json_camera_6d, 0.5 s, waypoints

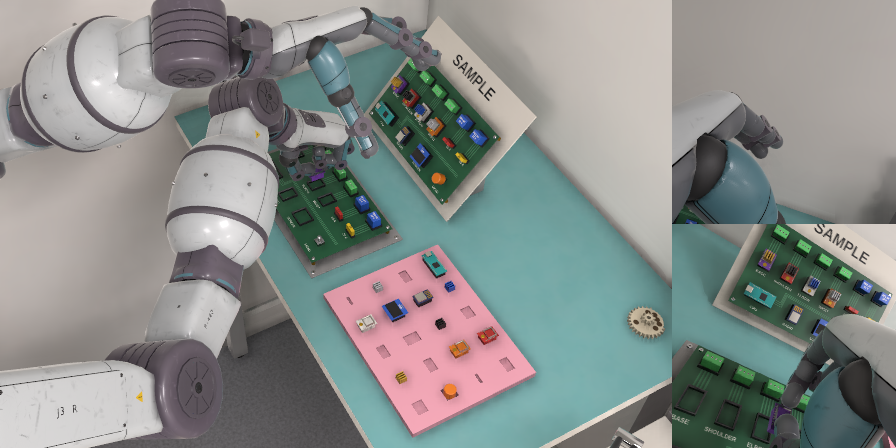R -28 -86 1517, 1 61 79, 93 -29 22, 1, tips 24 43 133, 27 72 135, 9 55 79. L 70 -148 1061, 70 63 34, -51 78 -37, 119, tips 21 14 152, 30 -130 154, 6 -130 154. Base. Camera 1988, 0 -64 -77
{"right": {"position": [-0.028, -0.086, 1.517], "rotation": [-0.361, -0.736, 0.572, 0.933, -0.289, 0.216], "gripper": 0.001, "thumb": [0.024, 0.043, 0.133], "index": [0.027, 0.072, 0.135], "middle": [0.009, 0.055, 0.079]}, "left": {"position": [0.070, -0.148, 1.061], "rotation": [0.498, -0.089, -0.862, -0.509, 0.775, -0.374], "gripper": 0.119, "thumb": [0.021, 0.014, 0.152], "index": [0.030, -0.130, 0.154], "middle": [0.006, -0.130, 0.154]}, "base": [0.000, 0.000, 0.000]}

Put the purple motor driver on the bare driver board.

{"right": {"position": [-0.063, -0.136, 1.567], "rotation": [-0.362, -0.739, 0.569, 0.932, -0.294, 0.212], "gripper": 0.000, "thumb": [0.025, 0.048, 0.130], "index": [0.028, 0.066, 0.132], "middle": [0.009, 0.055, 0.079]}, "left": {"position": [0.070, -0.148, 1.061], "rotation": [0.498, -0.090, -0.863, -0.509, 0.775, -0.374], "gripper": 0.119, "thumb": [0.021, 0.013, 0.152], "index": [0.030, -0.130, 0.154], "middle": [0.006, -0.130, 0.154]}, "base": [0.000, 0.000, 0.000]}
